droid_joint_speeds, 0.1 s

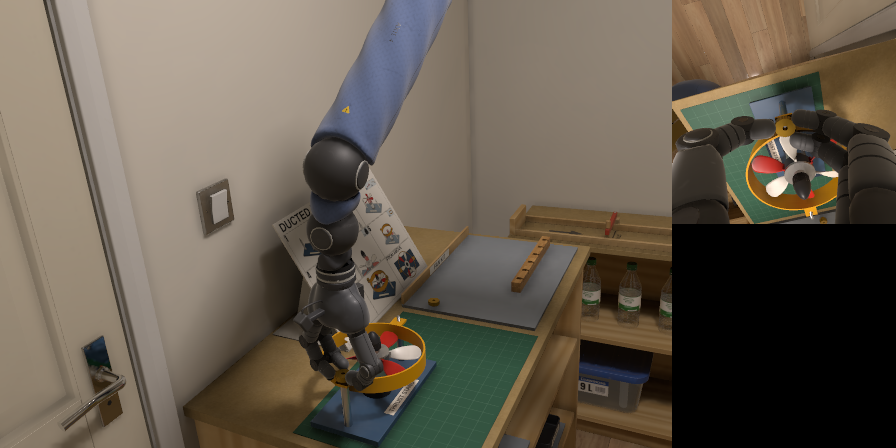R joints 101 3 -138 91 -45 8 -159, 767 32 107, 4 -3 -100, 91 -40 5, 17, tips 0 -21 158, 15 18 159, -15 18 160. Torso joints 940. Base. Camera 359 820 705, 42 -84 -35, -91 -41 -10

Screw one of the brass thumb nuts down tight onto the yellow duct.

[-0.14, 0.12, 0.26, -0.06, -0.30, -0.07, 0.52, 1.00, 0.000, 0.000, 0.000, 0.000, 0.000, 0.000, 0.000, 0.000, 0.000, -0.004, 0.000, 0.000, 0.00]
